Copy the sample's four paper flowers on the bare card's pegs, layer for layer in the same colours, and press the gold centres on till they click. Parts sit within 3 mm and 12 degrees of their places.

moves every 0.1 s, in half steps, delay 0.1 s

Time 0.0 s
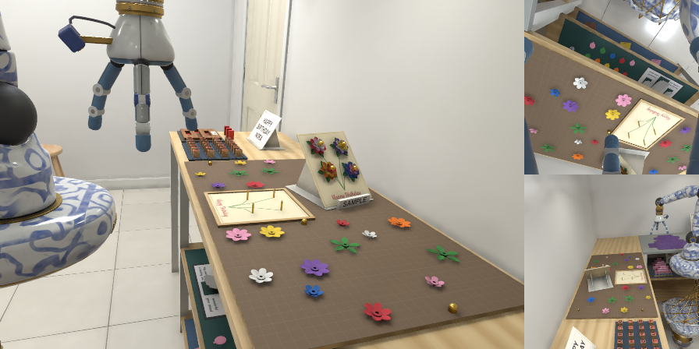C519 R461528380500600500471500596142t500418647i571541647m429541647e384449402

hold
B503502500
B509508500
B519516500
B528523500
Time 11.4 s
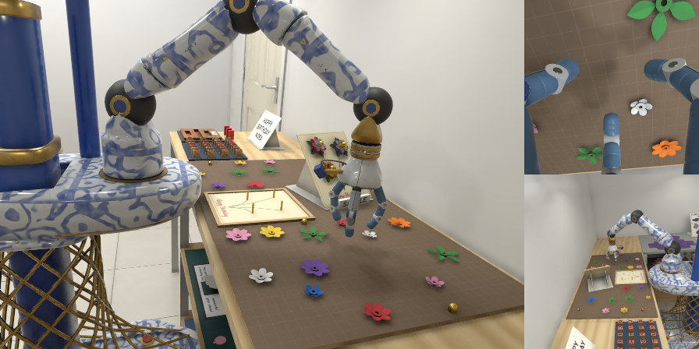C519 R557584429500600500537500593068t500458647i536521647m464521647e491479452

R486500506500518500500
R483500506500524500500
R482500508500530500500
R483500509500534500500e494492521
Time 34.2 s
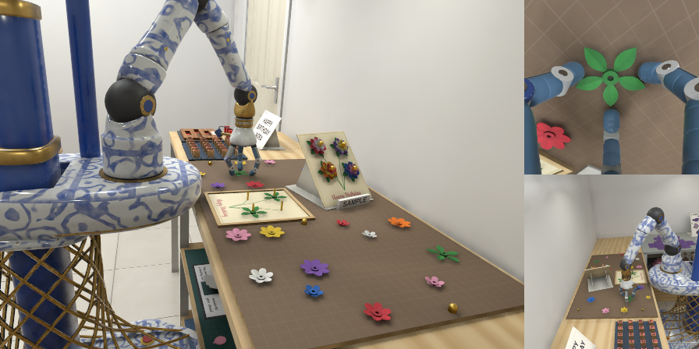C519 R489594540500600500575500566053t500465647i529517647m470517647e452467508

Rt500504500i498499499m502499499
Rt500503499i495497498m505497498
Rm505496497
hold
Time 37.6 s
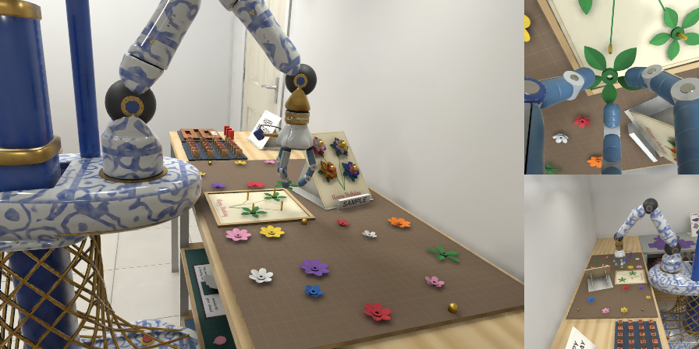C519 R525576470500600500549500587035t500474646i521510646m477514646e464459473

R494514500500498500500
R494526500500496500500
R494536500500496500500
R496536502
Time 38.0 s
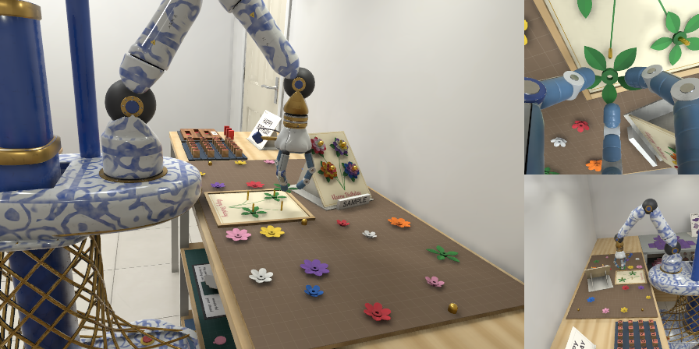C519 R524579470500600500548500588035t500474646i521510646m477514646e466459474

R499532501500498500500
R500528500
R499528499
R500526500
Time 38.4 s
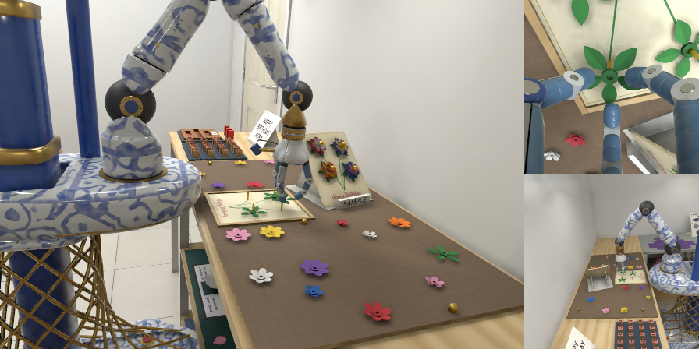C519 R523587470500600500546500589035t500474646i521510646m477514646e471463474

R500526500t500501499i498501499m504497498
R500522500
R500516500m503498499
R500508500t500498500i502503500m500499499
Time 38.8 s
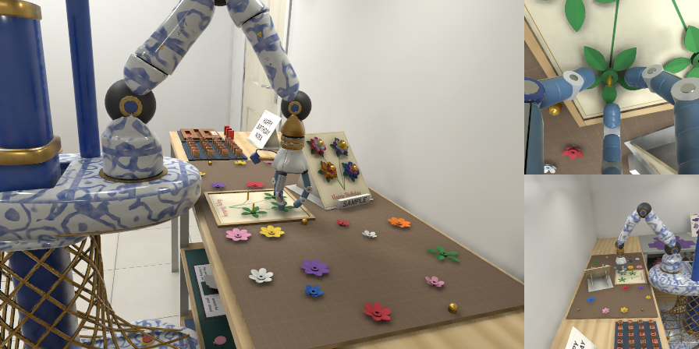C519 R523593470500600500546500589035t500474646i521510646m477514646e475465475

R500502500t500492501i507506501m495503500
Rt500489501i511508501m491505500
Rm491505501
hold
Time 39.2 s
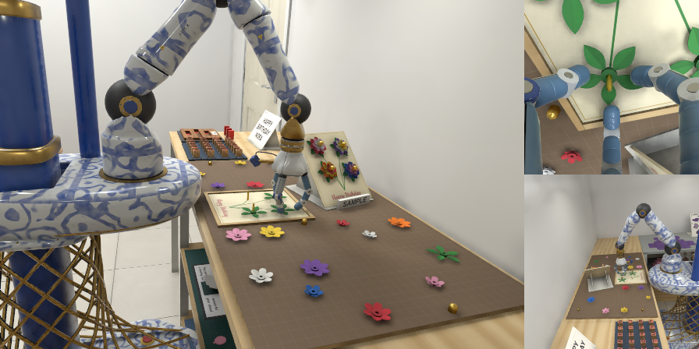C519 R523593470500600500546500589052t500465646i529516646m471517646e475465475

hold
Ri501501500
hold
hold
R500490500
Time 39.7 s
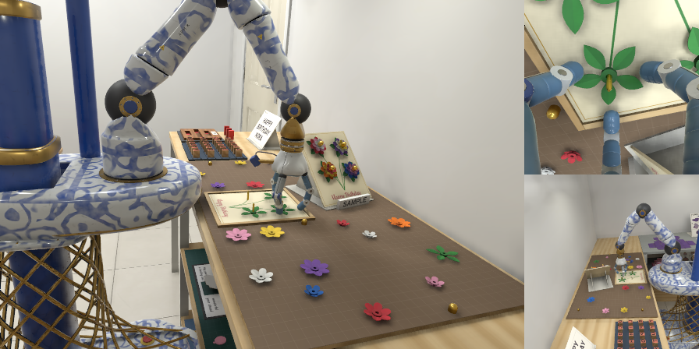C519 R523593470500600500546500589059t500462647i533519646m467519647e475465475

R500480500
R501464499
R508452494t500503500i498499500m503499500
R532450480500498494500t500508500i493496500m508496500
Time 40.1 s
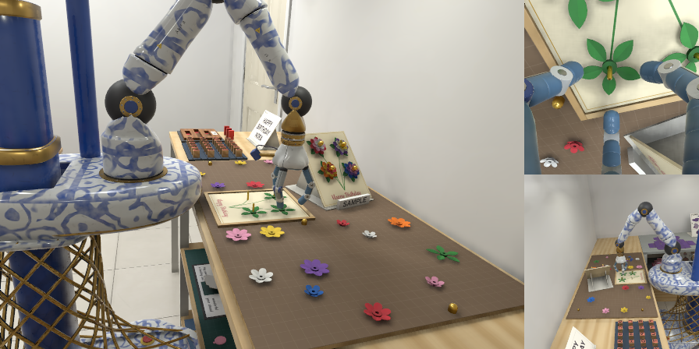C519 R524586469500600500546500589058t500463647i532519646m468519647e470462474

R557458465502498489500t500512500i490494500m511494500
R576472453502498483500t500512500i490494500m511494500
R585486445502498480500t500512500i490494500m511493500
R590496444502496474500t500511500i490494500m510494500
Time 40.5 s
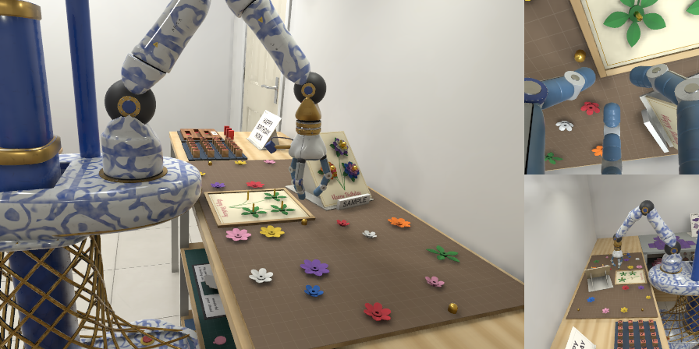C519 R539579460511599502544493589031t500478647i521512647m480512647e472463469

R591502442502494472500t500505500i496498500m505497500
R589506441503494467500t500504500i495497500m504498500e532520456
R588510442504494466500t500503499i497498499m504498498e529524445
R591510442503496464500t500506497i493496496m508495496e527526429
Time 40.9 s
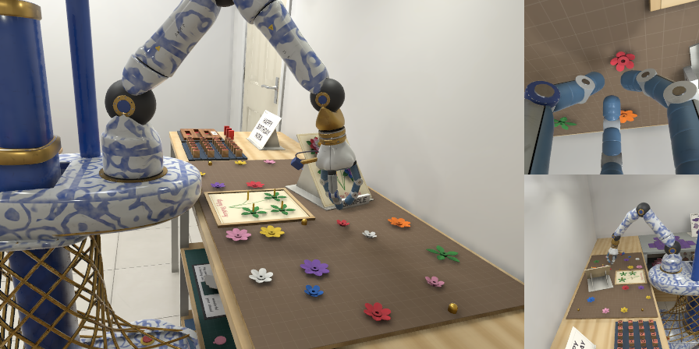C519 R557580450529595504539484591017t500484647i515509647m486508647e478466462

R591510442503496464500t500501499i499499499m501499499e526532415
R590510444503494467500t500498501i500500501m498501501
R590510444503494470500
R587508447503496473500
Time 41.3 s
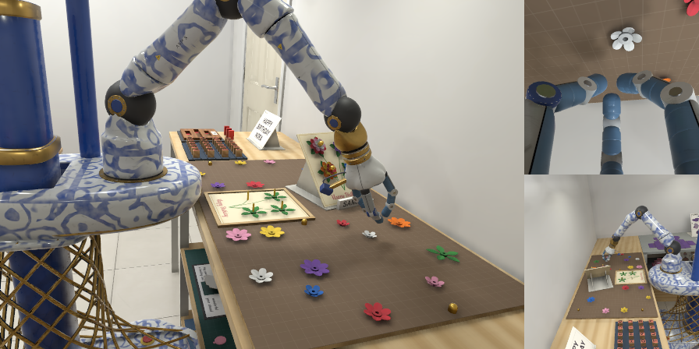C519 R579582436552585508529473592013t500485646i513507646m488507646e485476442

R580508451503498479500
R565506459502498483500
R552506467501498487500
R537504477500500492500
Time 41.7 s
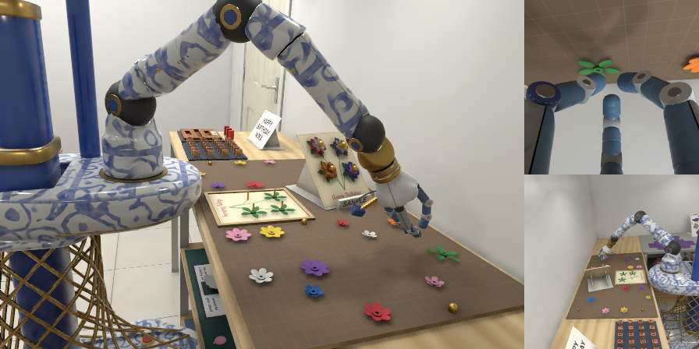C519 R594584427561578510524469592014t500485646i513507646m487507646e490486431

R524502489500500494500
R511500494
R503500497
hold
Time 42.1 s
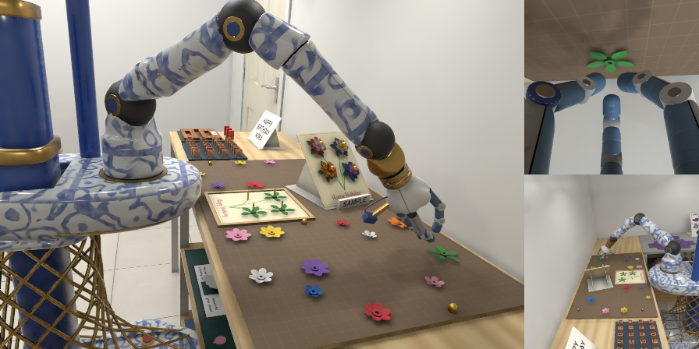C519 R597584425563577510524468592014t500485646i513507646m487507646e491489430

hold
R507500501
R514502502
R523504505
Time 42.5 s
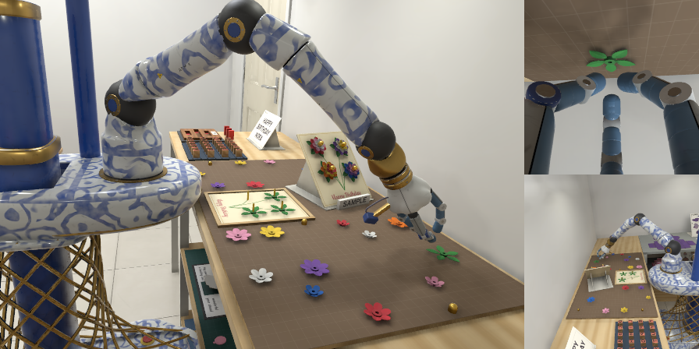C519 R599584425563577510524468592014t500485646i513507646m487507646e492490430

R530504506
R541506505
R548508506
R554510506
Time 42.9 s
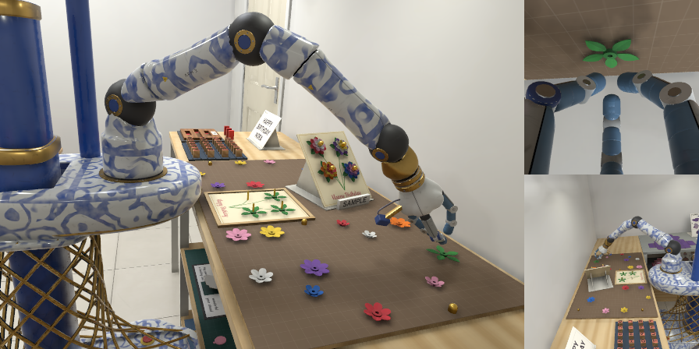C519 R607586426563577511523468592014t500485646i513507646m487507646e498497434

R554510506
R553514508
R548516506
R536522506
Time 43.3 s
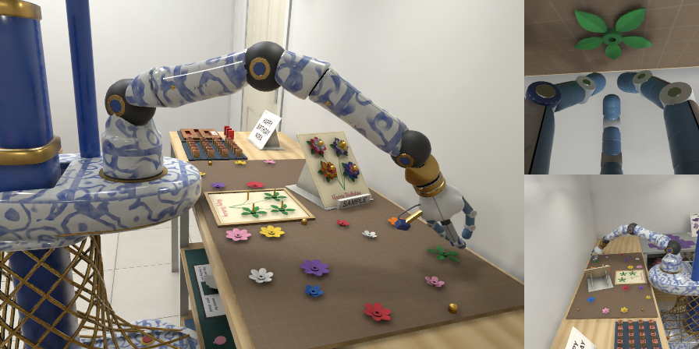C519 R617588428563577511523468592014t500485646i513507646m487507646e503506438

R520526502
R509522502
R501516501
R496506499
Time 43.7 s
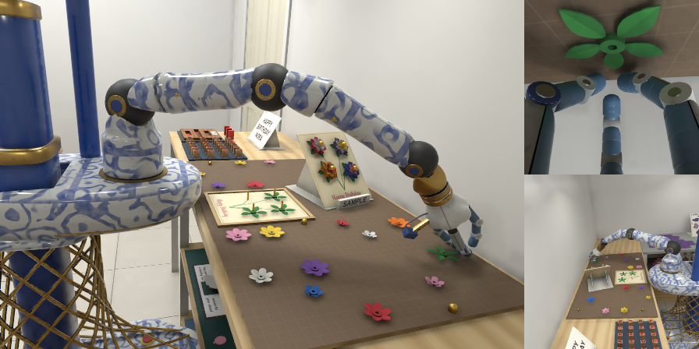C519 R621593429563577510523468592014t500485646i513507646m487507646e506517439

R489502498
R481500497
R474498495
R464500494
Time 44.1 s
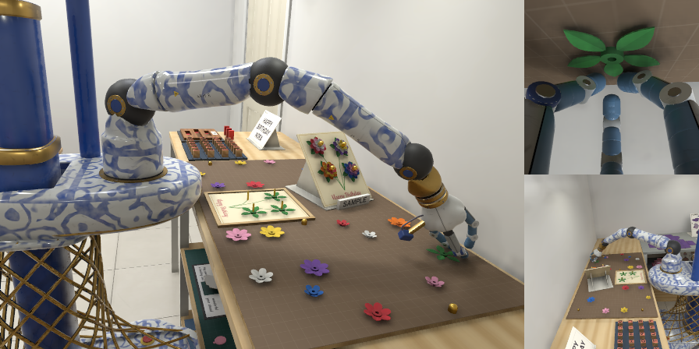C519 R618594428563577510523468592014t500485646i513507646m487507646e505514438

R457500493e478452485
R450498492e476452478
R446498491501500501500e472454471
R444500492e469458469
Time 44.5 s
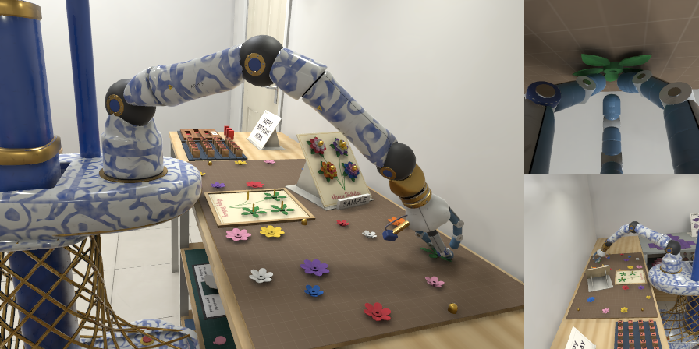C519 R607593426564576510524468592014t500485646i513507646m487507646e499501432

R444500492e467462467
R444500492
R443500491
R444500492
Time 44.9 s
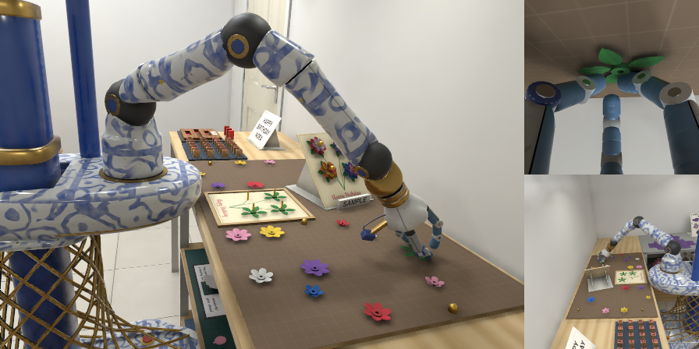C519 R595594424564577510524468592014t500485646i513507646m487507646e492494425

R446500491
R450498492
R454500493
R462500495
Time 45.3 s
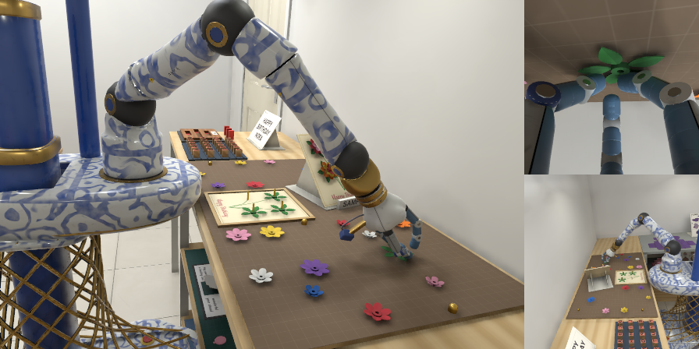C519 R584593423563577510524468592014t500485646i513507646m487507646e484490417

R470500494
R479500497
R487500499
R493500499
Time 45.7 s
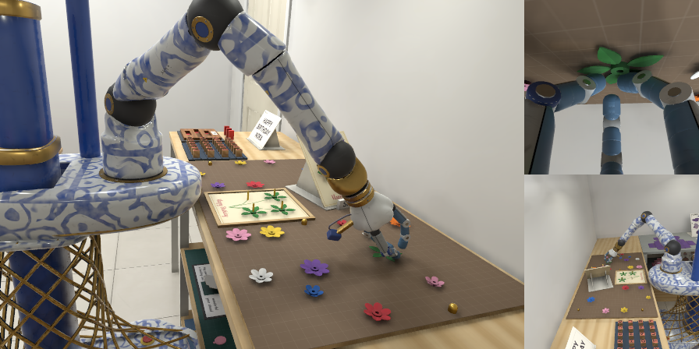C519 R579593422563577510524468592014t500485646i513507646m487507646e480488414

hold
hold
hold
R500490500
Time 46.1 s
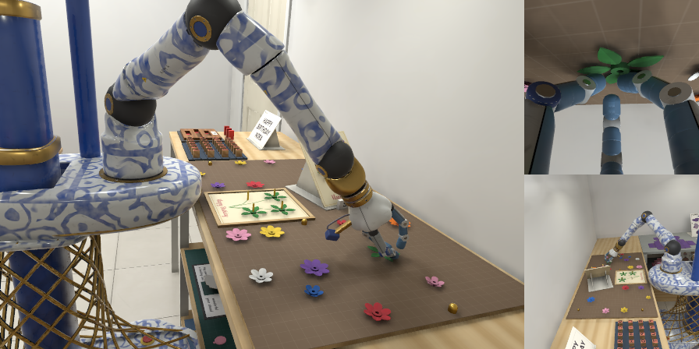C519 R579594422563577510524468592014t500485646i513507646m487507646e480488414

R500478500t500497500i503502500m497502500
R500462500t500491500i508505500m492505500
R500454500501502501500t500486500i512507500m488507500
R500466500503512506500t500484500i515509500m485508500
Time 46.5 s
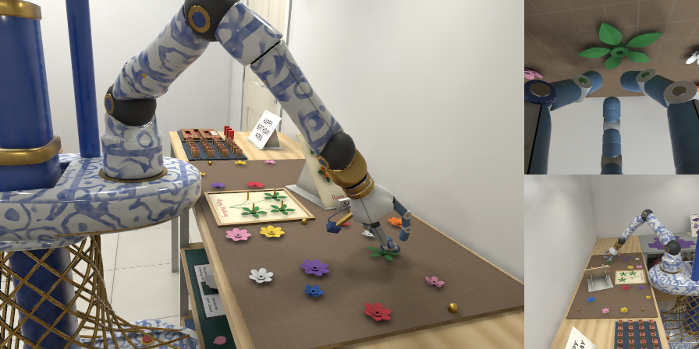C519 R579586422563577510524468591030t500476647i520511646m481511646e479483418

R500482500505522513500t500483500i516509500m484509500
R500488500508528518500t500487500i512507500m488507500
R501488499508532518500
R501490499508532518500
